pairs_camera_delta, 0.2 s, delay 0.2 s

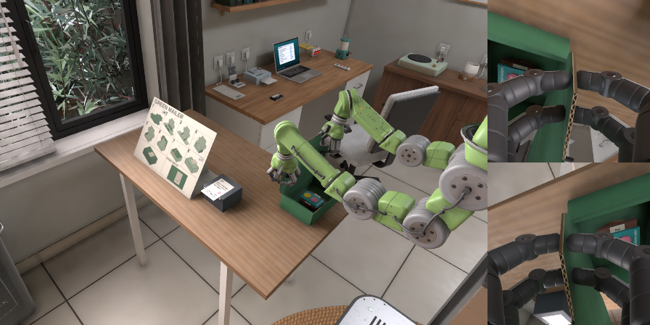R 341 -40 1402, -30 83 48, 46 56 -69, 1, tips 18 -11 131, 18 6 129, -18 9 131, -18 -7 130. L 152 68 1239, 5 63 77, -90 -31 31, 1, tips 19 11 131, 18 -6 129, -18 -9 131, -18 7 130. Base. Camera 953, 7 -80 -60

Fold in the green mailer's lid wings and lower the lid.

R: position x=+3 y=+6 z=-7 rotation rx=-1.2 ry=+13.9 rz=+10.5 grip=-1 thumb thumb_x=+0 thumb_y=+9 thumb_z=-6 index index_x=+0 index_y=-11 index_z=-7 middle middle_x=+0 middle_y=-15 middle_z=-9 ring ring_x=+0 ring_y=+12 ring_z=-8 | L: position x=+10 y=+3 z=-2 rotation rx=+1.1 ry=-13.9 rz=-10.5 grip=-1 thumb thumb_x=+0 thumb_y=-9 thumb_z=-6 index index_x=+0 index_y=+11 index_z=-8 middle middle_x=+0 middle_y=+15 middle_z=-10 ring ring_x=+0 ring_y=-12 ring_z=-8 | base forward=+0 left=+0 turn_left=+0.0
